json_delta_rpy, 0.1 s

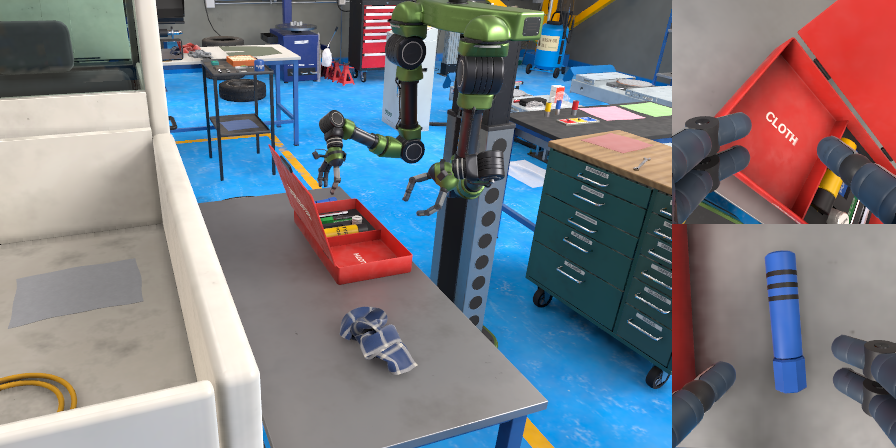R 400 -175 900, 21 1 -98, 4 -100 0, 60, tips 0 -39 145, 12 38 147, -12 39 147. L 361 359 1042, 68 -16 -72, 40 -74 54, 41, tips 0 30 145, 12 -29 147, -12 -29 146. Base. Camera 1187 1628 1703, -37 -82 -44, -91 41 2

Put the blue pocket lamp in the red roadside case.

{"right": {"position": {"x": 1.8, "y": -0.3, "z": -6.2}, "grip": 0.47, "thumb": {"thumb_x": 0.0, "thumb_y": 3.3, "thumb_z": -0.2}, "index": {"index_x": 0.0, "index_y": -2.9, "index_z": 0.0}, "middle": {"middle_x": 0.0, "middle_y": -2.8, "middle_z": 0.2}}}
